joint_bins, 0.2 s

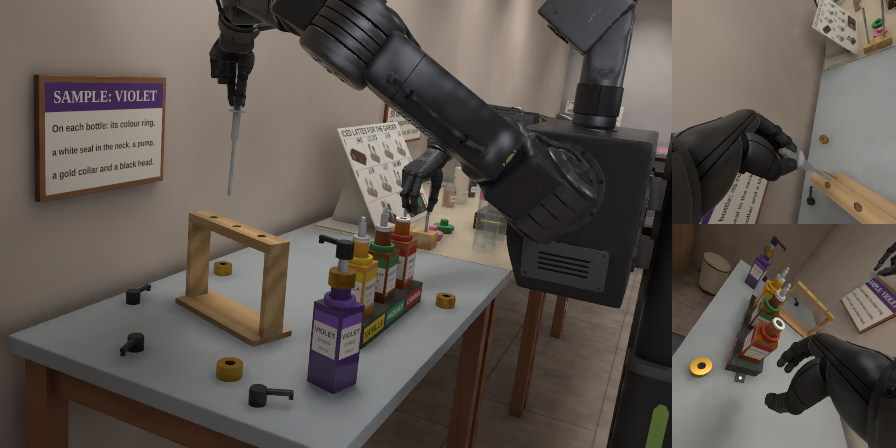R joints 110 82 -101 136 106 -58 -14, 364 -197 971, 0 0 -100, 41 91 0, 37, tips 13 15 104, 20 64 105, 5 64 105, -9 34 56, -18 33 50. L joints 130 32 -113 72 128 -64 -12, 595 125 1162, 0 0 -100, -69 73 0, 4, tips 12 -29 104, 21 -46 106, 5 -46 105, -8 -35 48, -18 -34 43. Torso joints 645. Base. Camera -52 1079 1249, 41 -88 -24, -89 -44 9

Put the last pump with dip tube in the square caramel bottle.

128 128 128 128 128 128 128 116 128 128 128 128 128 128 128 128 128 128 128 128 128 128 128 149 126 119 163 117 142 181 0 129 126 128 128 128 128 128 129 128 128 128 128 128 128 128 128 128 128 128
